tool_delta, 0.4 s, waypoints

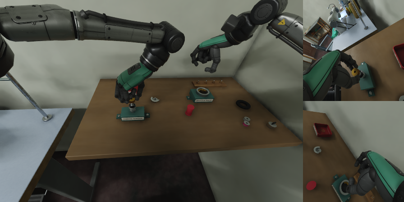R 201 215 421, -1 100 0, -53 0 85, 21, tips 17 22 107, 17 72 107, 7 44 74, -10 40 66, -21 39 60. L -62 273 307, -1 100 0, 97 1 25, 20, tips 16 -29 124, 24 -63 126, 7 -64 125, -10 -40 66, -21 -39 59. Base. Camera 1231, 2 68 73, 100 -3 0

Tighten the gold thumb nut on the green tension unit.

R500500500500500500501t500500500m500500500r500500500l500500500 L501501500500500582482t500485496i498508498m499507497r500500497l500500498 B500500500
